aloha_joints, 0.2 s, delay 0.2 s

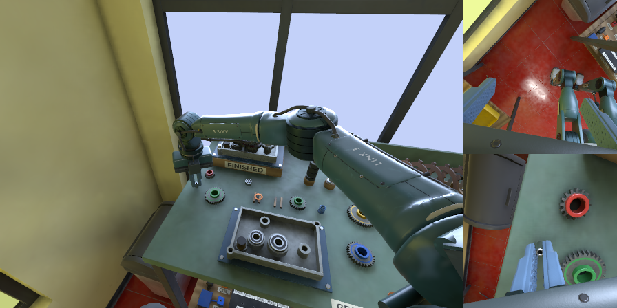R joints 85 13 -100 59 -88 77 -129, 573 -77 26, 1 0 -100, -8 -100 -1, 9. L joints 144 82 -117 120 111 -110 40, 320 368 270, -1 0 -100, 0 -100 0, 110. Torso joints 370. Base. Head -20 38. Camera 111 -30 491, 74 -27 -61, -34 -94 0
[2.519, 1.425, -2.039, 2.090, 1.932, -1.918, 0.697, 1.00, 1.489, 0.219, -1.752, 1.028, -1.538, 1.352, -2.251, 0.08, 0.370, 0.000, 0.000, 0.000, -0.350, 0.659]

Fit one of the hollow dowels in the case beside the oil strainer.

[2.520, 1.425, -2.039, 2.090, 1.932, -1.918, 0.698, 1.00, 1.546, 0.256, -1.733, 1.111, -1.519, 1.401, -2.189, 0.00, 0.370, 0.000, 0.000, 0.000, -0.349, 0.659]
